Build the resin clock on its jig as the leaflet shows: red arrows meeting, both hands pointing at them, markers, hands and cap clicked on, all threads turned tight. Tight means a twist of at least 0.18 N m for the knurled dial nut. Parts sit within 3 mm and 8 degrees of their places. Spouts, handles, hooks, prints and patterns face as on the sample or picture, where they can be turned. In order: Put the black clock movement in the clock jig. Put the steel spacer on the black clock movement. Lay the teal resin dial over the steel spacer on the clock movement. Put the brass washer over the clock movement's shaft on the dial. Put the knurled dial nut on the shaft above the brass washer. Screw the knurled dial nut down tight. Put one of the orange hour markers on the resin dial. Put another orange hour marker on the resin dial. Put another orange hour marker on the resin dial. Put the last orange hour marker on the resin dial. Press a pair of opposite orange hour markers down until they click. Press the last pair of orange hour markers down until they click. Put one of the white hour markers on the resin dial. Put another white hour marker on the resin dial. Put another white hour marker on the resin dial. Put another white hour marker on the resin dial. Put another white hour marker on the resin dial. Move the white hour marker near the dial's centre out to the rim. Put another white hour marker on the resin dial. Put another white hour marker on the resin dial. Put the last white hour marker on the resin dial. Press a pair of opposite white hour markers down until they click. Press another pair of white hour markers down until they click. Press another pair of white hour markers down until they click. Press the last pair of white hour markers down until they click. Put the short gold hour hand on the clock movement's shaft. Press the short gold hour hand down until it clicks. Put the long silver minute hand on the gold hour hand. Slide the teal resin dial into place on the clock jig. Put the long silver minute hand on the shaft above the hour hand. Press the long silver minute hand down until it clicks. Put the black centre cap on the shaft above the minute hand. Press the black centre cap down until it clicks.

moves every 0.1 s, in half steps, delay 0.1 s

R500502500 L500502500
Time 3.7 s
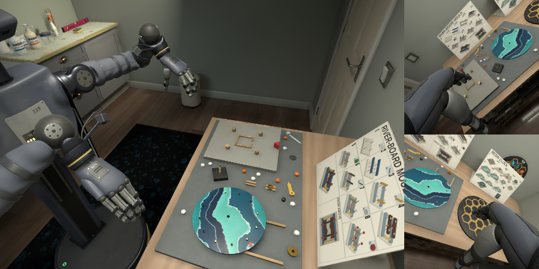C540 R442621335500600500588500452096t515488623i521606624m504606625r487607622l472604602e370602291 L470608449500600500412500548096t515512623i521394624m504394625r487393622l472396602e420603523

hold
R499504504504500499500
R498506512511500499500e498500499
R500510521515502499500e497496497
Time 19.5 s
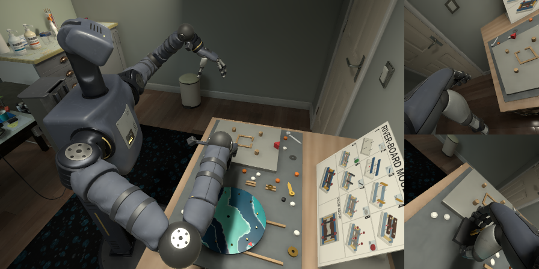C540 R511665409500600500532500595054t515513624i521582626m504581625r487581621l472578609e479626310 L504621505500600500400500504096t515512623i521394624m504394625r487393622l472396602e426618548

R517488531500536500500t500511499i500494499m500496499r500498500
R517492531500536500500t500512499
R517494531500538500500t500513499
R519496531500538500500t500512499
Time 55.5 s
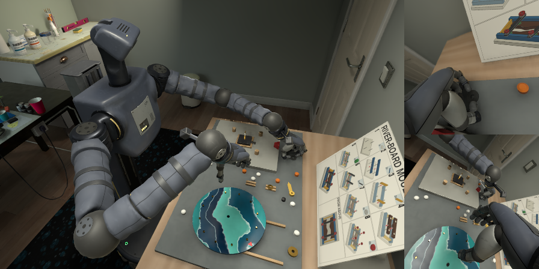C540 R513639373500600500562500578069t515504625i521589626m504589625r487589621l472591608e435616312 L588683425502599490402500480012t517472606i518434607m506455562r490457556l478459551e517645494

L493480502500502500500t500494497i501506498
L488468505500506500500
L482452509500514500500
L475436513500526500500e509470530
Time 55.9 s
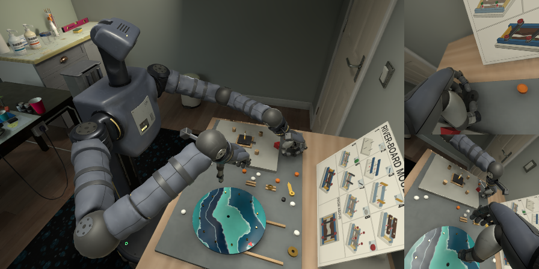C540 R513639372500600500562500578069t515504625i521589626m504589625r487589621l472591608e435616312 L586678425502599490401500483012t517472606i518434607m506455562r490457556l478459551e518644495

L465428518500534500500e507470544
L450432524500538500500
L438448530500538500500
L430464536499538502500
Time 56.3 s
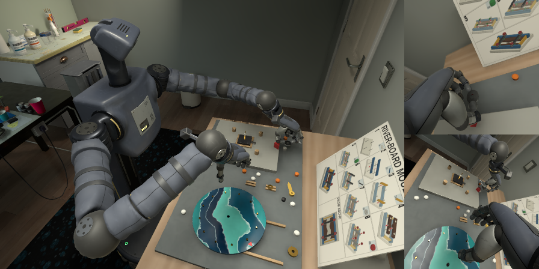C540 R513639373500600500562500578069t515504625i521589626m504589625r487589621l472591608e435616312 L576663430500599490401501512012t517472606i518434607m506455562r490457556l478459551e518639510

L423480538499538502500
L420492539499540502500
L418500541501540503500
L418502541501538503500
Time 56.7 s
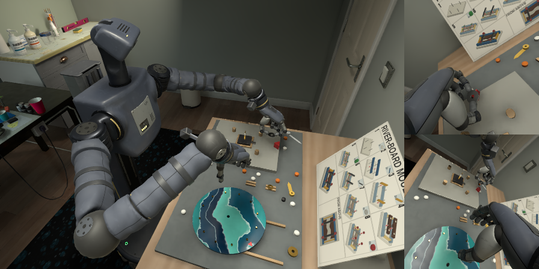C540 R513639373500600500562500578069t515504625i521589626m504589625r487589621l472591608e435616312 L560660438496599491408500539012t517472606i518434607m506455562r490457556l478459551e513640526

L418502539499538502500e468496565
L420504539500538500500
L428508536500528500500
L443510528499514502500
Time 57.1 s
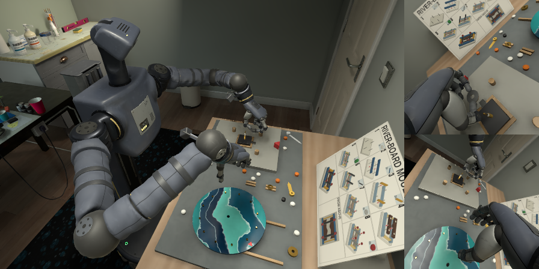C540 R513639373500600500562500578069t515504625i521589626m504589625r487589621l472591608e435616312 L545660446495600492420501560012t517472606i518434607m506455562r490457556l478459551e507639537

L463510517
L483508507
hold
hold
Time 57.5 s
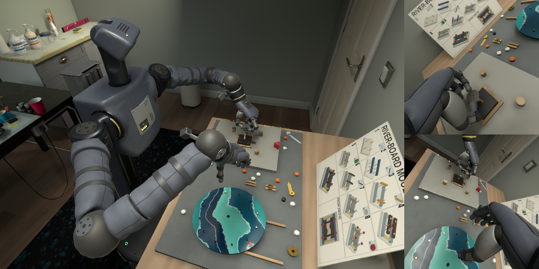C540 R513639373500600500562500578069t515504625i521589626m504589625r487589621l472591608e435616312 L539661449494599492422500562012t517472606i518434607m506455562r490457556l478459551e503639543

L497500501
L497504501
L497512501
L497522501
L497528501
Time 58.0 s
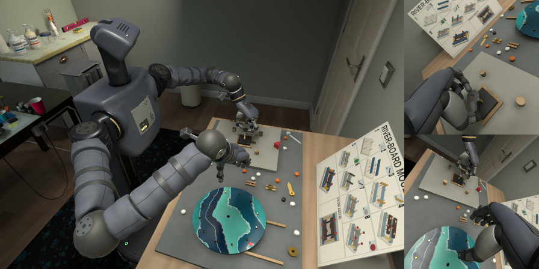C540 R513639373500600500562500578069t515504625i521589626m504589625r487589621l472591608e435616312 L539663449494599492422500562012t517472606i518434607m506455562r490457556l478459551e502639544

L497530501
L497530501
L497530501
L497530501
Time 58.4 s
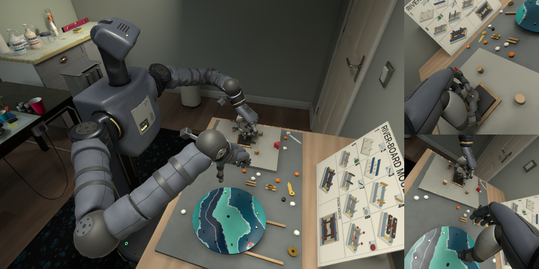C540 R513639373500600500562500578069t515504625i521589626m504589625r487589621l472591608e435616312 L539669449493599492422500562012t517472606i518434607m506455562r490457556l478459551e501642545

L498528499
L497522501
L497514501
L497508501
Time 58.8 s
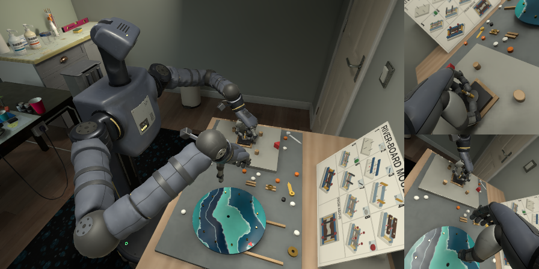C540 R513639373500600500562500578069t515504625i521589626m504589625r487589621l472591608e435616312 L539674449493599492422500562012t517472606i518434607m506455562r490457556l478459551e500643545

hold
hold
Ri500501500m500499500
Rt501496500i499505500m500487496r500493499l500499501
Rt501490500i497511500m500466481r501475491l503482503
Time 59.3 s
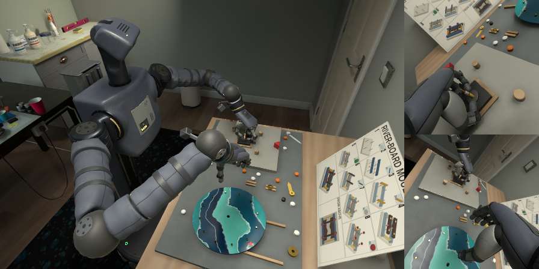C540 R513639373500600500562500578069t515504625i521589626m504588625r487589621l472591608e435616312 L539675449494599492422500562012t517472606i518434607m506455562r490457556l478459551e500643545

Rt500486499i495514499m501460463r502457470l506457492
Rt500488498i496511498m502470460r502462454l507449466
Rt500493498m502488472r502478456l503469452
Ri499502499r501494475l501491464
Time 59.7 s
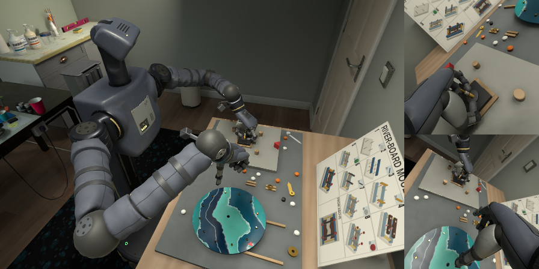C540 R513639373500600500562500578070t515489623i516605624m506544582r489541576l479537578e435616312 L539675449494599492422500562012t517472606i518434607m506455562r490457556l478459551e500643545

Rm500499494l499503485
Rm500500496l501500496
Rr500500499l501500498
Rl501500498
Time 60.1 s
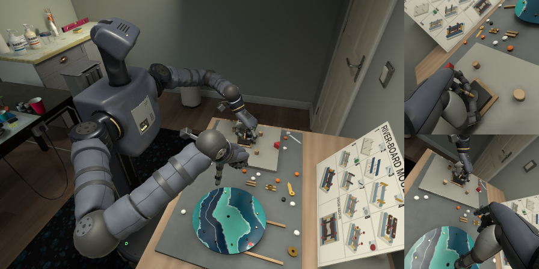C540 R513639373500600500562500578072t515488623i515606624m506543575r490540567l479538562e435616312 L539675449494599492422500562012t517472606i518434607m506455562r490457556l478459551e500643545

Rm500500499 Lt500494499i501507497
Rl500500498
hold
Rl500500499
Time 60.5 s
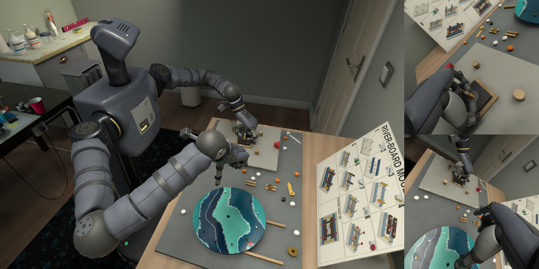C540 R513639373500600500562500578072t515488623i515606623m506544574r490540566l479539560e435616312 L539675449494599492422500562012t517472607i518435607m506455562r490457556l478459551e500643545

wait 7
R496502499t500502501i500498501 Lt500494497
R491512489500498500500t500515502i500485502 Lt500497499i500503499
R483526476503496499500t500517499i500482498 Lt500501500i500499500
R470546457506488496500t500514497 Lt500502500i500498500
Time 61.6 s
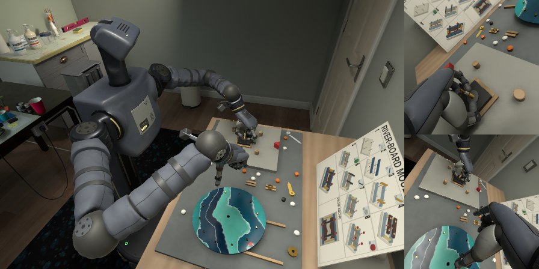C540 R512641371500600500562500579059t515496625i515596626m506543574r490540566l479539560e432618311 L539675449493599492422500562012t517472607i518435607m506455562r490457556l478459551e500643545

R460562441506482494500t500509492i500489486 Lt500503501i500497500
R454570433509478492500t501511485i501489485 Lt500505501i500496500
R453572430509478492500t501510486 Lt499508501i499494500m500501503r500502502l500501501
R455572431507478490500t500504492i500497495 Lt499508501i499495500m500501506r500501504l500501503
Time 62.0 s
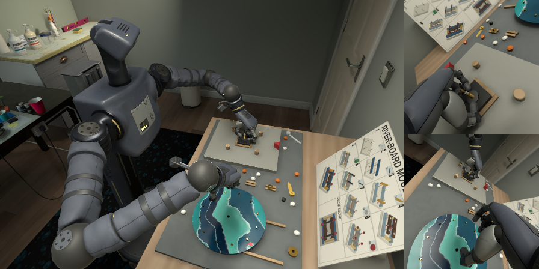C540 R505652360504600505552494585036t516511616i516580613m506543574r490540566l479539560e420623308 L539675449493599492422500562016t517474607i518432607m506455562r490457556l478459551e500643545

R455572431507476490500t499501499i499500500 L499498502t499506500m500500507r501503505
R457572432507476490500t500506498i501495498m500500498r500501498l500501498e461512498 L497482501t498507499i499496500m500500506r500501506l501501505
R459570438505480491500t500501499i501498499m500501500r500500499l500500499 L499464497500502500500t499504498m500500506r500500504
R469558454502488494500t500505498i501494498m500500498r500500498l500500498 L497444484498508499500t500501499r500500504l500500503
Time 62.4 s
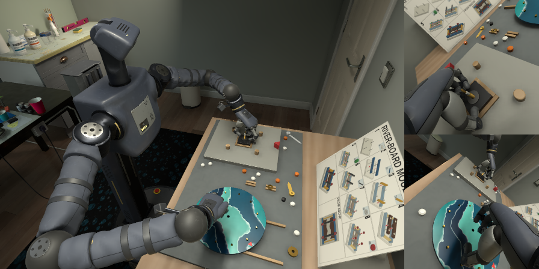C540 R496667346509599512537485592028t516517608i516576608m506544574r490540566l478539559e406627306 L539673449493599492422500562027t516483607i517426607m506456570r490460561l478460554e500643545

R479542472501494498500t500498500i499503501m500500501r500500501l501500501 L495436469498512499500t501499499l500500502
R490522486 L494454454497520497500m500500501r500500502e535490457
Rt500498500 L494480446495528496500l501500501
L494496441495530496500r500500501l501500501
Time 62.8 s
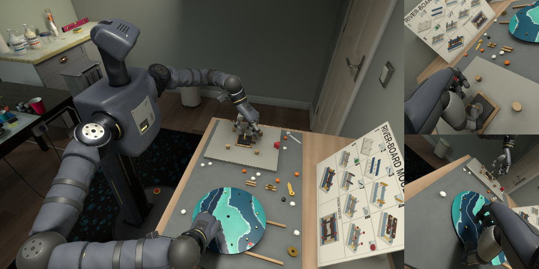C540 R492676338511598514531483594027t516518607i516576608m506544574r490540566l479539559e402628307 L538661441494599491430502571028t516483606i516424607m506456574r490459565l478460558e507640537

L492500439495530496500
L492502439495532496500l500501501
L492502439493532496500
L492502441493530496500
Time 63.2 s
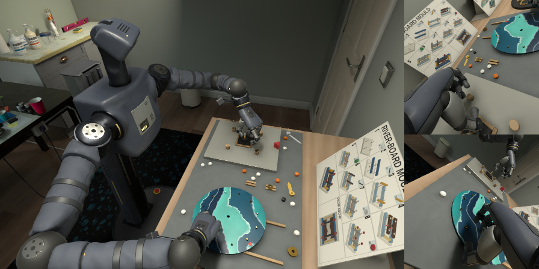C540 R492676339511598514531483594028t516518607i516577608m506544574r490540566l479539560e402628307 L537661428494599489448506585028t516483606i516424607m506456574r490460566l479461559e511643527

L492502441496530494500
L492500441496530494500
L492500439496530494500
L492502439496530494500
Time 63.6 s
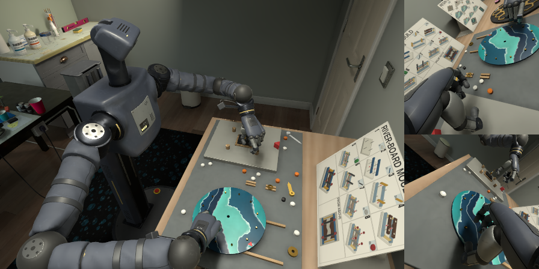C540 R492676339511598514531483594028t516518607i516577608m506544574r490540566l479539560e402628307 L536661416494599487466510594028t516483606i516424607m506456574r490460566l479461559e514644519

L492502439496530492500
L492500441494530492500
L492500441494530492500
L492502441496530492500
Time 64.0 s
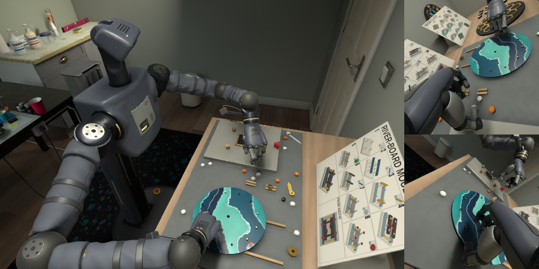C540 R492676339511598514531483594028t516518607i516577608m506544574r490540566l479539560e402628307 L535661401496599485491515599028t516483606i516424607m506456574r490460566l479461559e517645504

L492502441496530492500
L492500441496530492500
L492500441496530492500
L492502439497530491500
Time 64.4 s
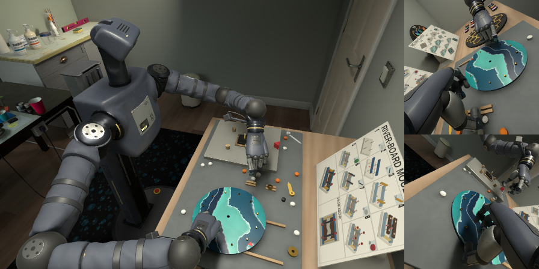C540 R492676339511598514531483594028t516518607i516577608m506544574r490540566l479539560e402628307 L534661388498599483515517597028t516483606i516424607m506456574r490460566l479461559e518644490

L492508439497528491500
L492532441498520493500
L492558445499510496500
L494562467
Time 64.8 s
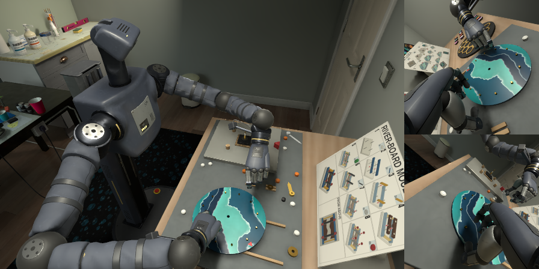C540 R492676339511598514531483594028t516518607i516577608m506544574r490540566l479539560e402628307 L533666375500598482533517593028t516483606i516424607m506456574r490460566l479461559e516644476

L495550490
L497528503
hold
hold
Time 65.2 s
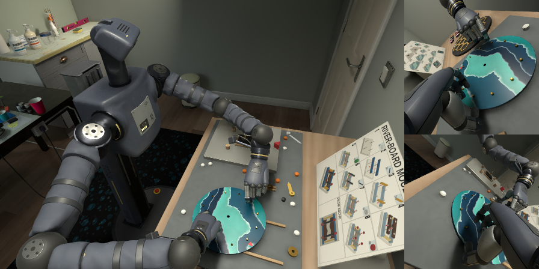C540 R492676339511598514531483594028t516518607i516577608m506544574r490540566l479539560e402628307 L532674372500598482533517593028t516483606i516424607m506456574r490460566l479461559e514647475

hold
R497510501 L497508501e500496494
R497518501 L499516502
R497522501 L499520502
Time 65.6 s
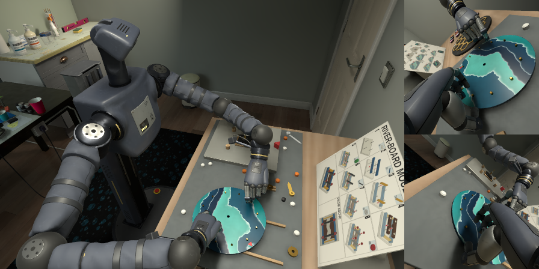C540 R492677339511598514531483594028t516518607i516577608m506544574r490540566l479539560e402628307 L533675372500598482533517593028t516483606i516424607m506456574r490460566l479461559e514647475

R497522501501498498500 L498520499
R499518502 L496516499
R499514502 L494512498
R501508504 L492508498
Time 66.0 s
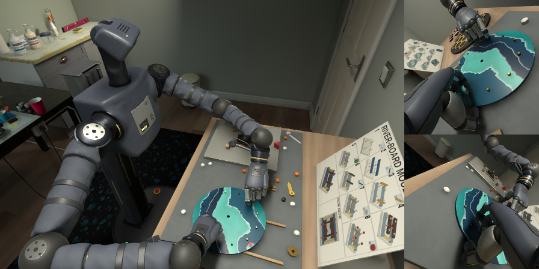C540 R492680339512598514530483594028t516518607i516577608m506544574r490540566l479539560e403629307 L533679372500598482533517593028t516483606i516424607m506456574r490460566l479461559e513648475

R502504507 L492504498
R504500508 L492502498
R504500508 L492500498
R504500508t499500500 L491500495
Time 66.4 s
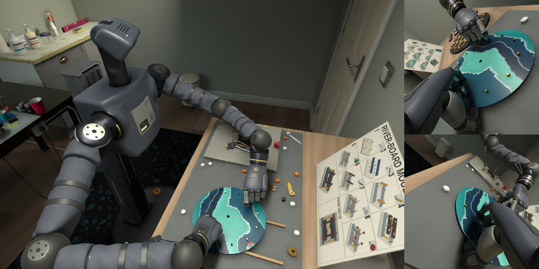C540 R493681340512598514530483594028t516517607i516577608m506544574r490540566l479539560e404630307 L532680371500598482533517593028t516483606i516424607m506456574r490460566l479461559e513649475

R502500507 L491498495
R502492507498500499500t498501499 L491492495
R502482507 L492482499500500500500
R507464517500498500500 L496462513500498500500t501498499
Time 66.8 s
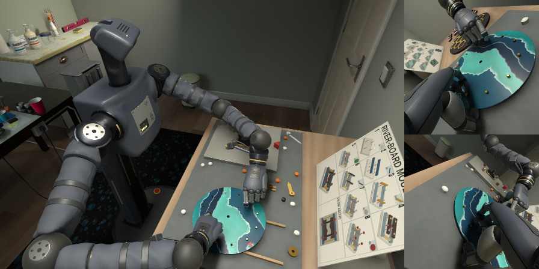C540 R493680340511598513530484594030t518515607i516577608m506544574r490540566l479539560e404629307 L532679370500598482533517593030t515484607i516424607m506456574r490460566l479461559e513648474

R513448531500494500500t497503499 L498448533500494500500
R520448548500488500500t497503498 L501450555499488502500t502497499
R525458559499484502500 L503460570499486502500
R529468566499482502500t497504498 L505470577499484502500e510496573
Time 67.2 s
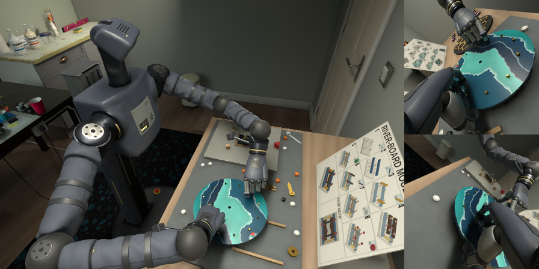C540 R496671346510598514525484595029t517516607i516577608m506544574r490540566l479539560e411630307 L533670379501598482527517595030t515484607i516424607m506456574r490460566l479461559e516646485

R533474567500482500500 L504474579499484502500t502496498
R530476569502482501500t497503498e579506517 L502476578499484502500
R530474571501484503500e582500520 L502476578499484502500t502496497
R532474571499484502500t496503498 L502476578499482504500
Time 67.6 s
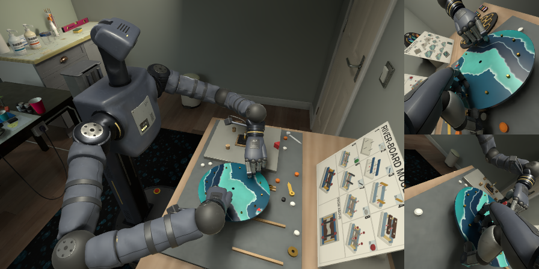C540 R502667358507599515515484597028t517517607i516577608m506544574r490540566l479539560e420630309 L535666394502598482517517597029t515484608i516424607m506456574r490460566l479461559e517646498

R534476572500482500500 L502478578501482504500t503496497
R533476574500482500500 L503478577501484503500
R531476573500482500500 L501476576499484502500
R530478575500482500500 L499478575499484502500
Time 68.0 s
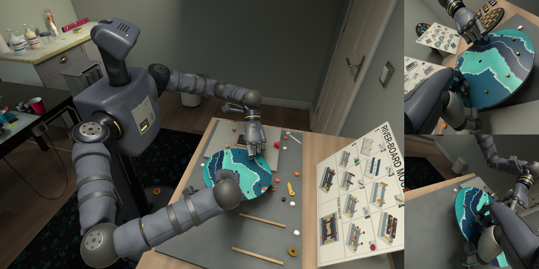C540 R510661373504599516503484599028t517517607i516577608m506544574r490540566l479539560e438631315 L538661413503599483504517599028t515483607i516424607m506456574r490460566l479461559e514644518

R532480576500482500500e584492546 L501480576499484502500t503497497
R532484577499482502500t496503498e581488549 L503484577499482502500
R534486578500482500500 L503488575499482502500
R533490580500482500500 L501492574499484502500
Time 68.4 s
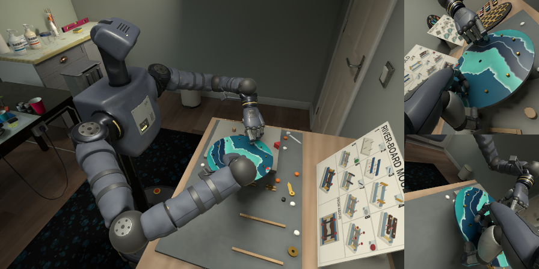C540 R515658385501599516492484598028t517517607i516577608m506544574r490540566l479539560e449629321 L539658428504599483493517598028t516482607i516424607m506456574r490460566l479461559e510643530

R531496579500482500500 L501496576499484502500
R531500581500482500500 L501500574499482502500
R532502582500482500500 L501502574499482504500
R532502582500480500500e570490583 L501504574499484504500e460478552
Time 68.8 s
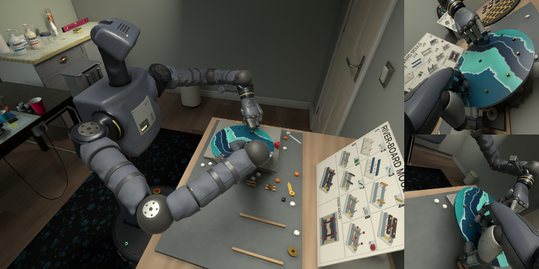C540 R524657401498599516480484597028t516517607i516577608m506544574r490540566l479539560e466629336 L541657447505599484479517596028t516482607i516424607m506456574r490460566l479461559e499639548

R532504582500480500500t496504498e566488589 L501504574499484502500e458474552
R530502583500482500500e562488596 L502504572500482500500t503498497e461474544
R528502583500484500500e555490597 L503504570499484502500e460474540
R521502572500488500500e545490588 L502500558497488501500
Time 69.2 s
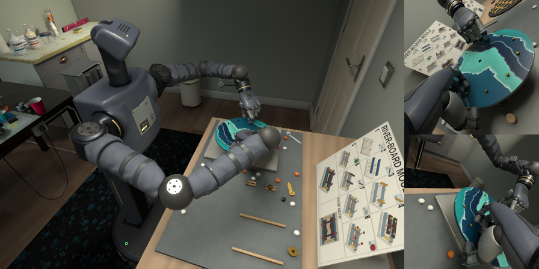C540 R531658416495599516468484593028t516517607i516577608m506544574r490540566l479539560e477626352 L543659464506599485468516593028t516482607i516424607m506456574r490460566l479461559e488632560

R513504557500492500500e530492569 L504500541
R505500535 L500500519500496500500
R498498520 L497498501500498500500
hold
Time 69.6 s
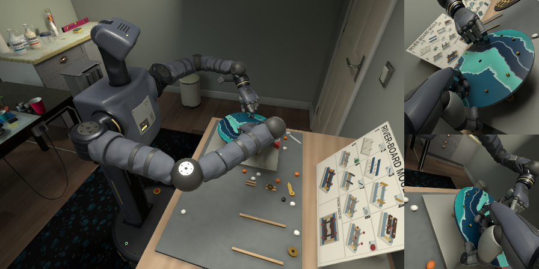C540 R534659424494599515465484592028t516517607i516577608m506544574r490540566l479539560e480626359 L544659473506599485464516592028t516482606i516424607m506456574r490460566l479461559e483628564

hold
Rt495504498
Rt495504497
R494502511501496498500 L494502494
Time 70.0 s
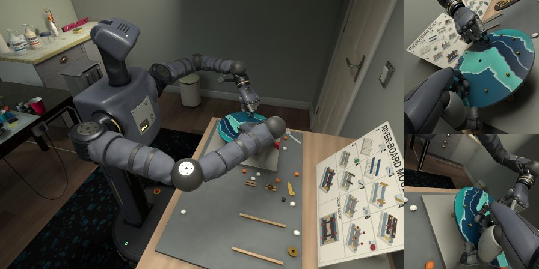C540 R534659424494599515465484592028t516517607i516577608m506544574r490540566l479539560e480626359 L544659473506599485464516592028t516482606i516424607m506456574r490460566l479461559e483628564

R494506513t496505497 L494504494498498499500
R496512513501496498500 L491510495499496497500
R496516513501496498500 L492516493
R496518513501496498500 L492518493t502499497
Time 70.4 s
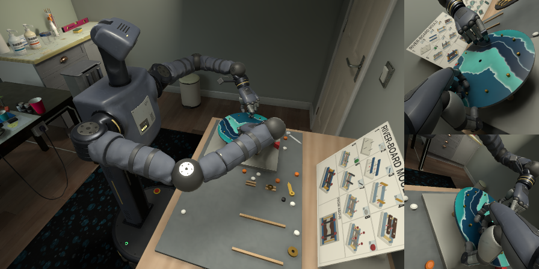C540 R535661424494599515463484592027t516518606i516577608m506544574r490540566l479539560e480627359 L544661473507599485463516592028t516482606i516424607m506456574r490460566l479461559e482628565

R494516513 L494516492
R494510513t496503498 L496510492
hold
hold
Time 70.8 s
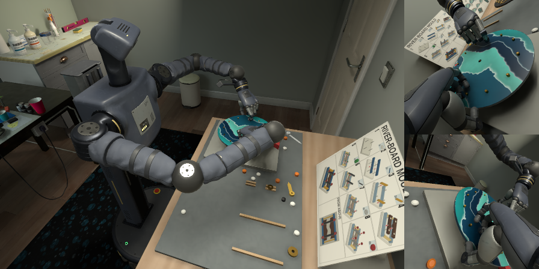C540 R535664424495599515463484591027t516518606i516577608m506544574r490540566l479539560e480628359 L544664473507599485463516592028t516483606i516424607m506456574r490460566l479461559e482628565

hold
R494504511 L494502492500498500500
R494510511502498501500 L495508490
R493516510t497503498 L495514490499500502500
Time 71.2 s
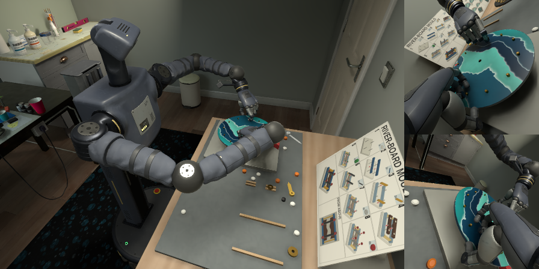C540 R535665424494599516463483591028t516517606i516577608m506544574r490540566l479539560e480629359 L544665473507599486463516591028t516483606i516424607m506456574r490460566l479461559e482628565

R494518511 L494516492
R494512511 L494512492
hold
hold
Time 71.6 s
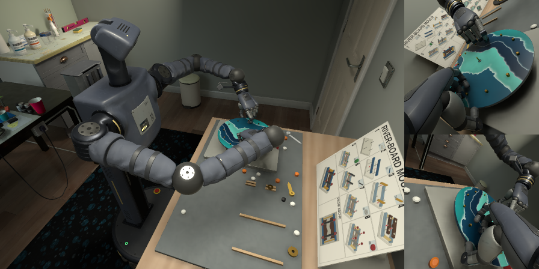C540 R535668424494599516463483591028t516517606i516577608m506544574r490540566l479539560e479631360 L544668473506599486463515592028t516483606i516424607m506456574r490460566l479461559e482629565

hold
R494502511 L494500492
R494504511 L496502492
R494506511 L496504492
R494508511 L496508492
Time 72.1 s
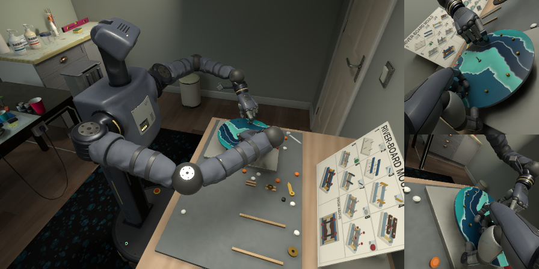C540 R535669424494599516463483591028t516517606i516577608m506544574r490540566l479539560e479631360 L544669473506599486463515592028t516483606i516424607m506456574r490460566l479461559e482629565

R494514511 L494512492
R494516511 L494514492
R494518511 L494516492499498497500
R494516511 L496516492
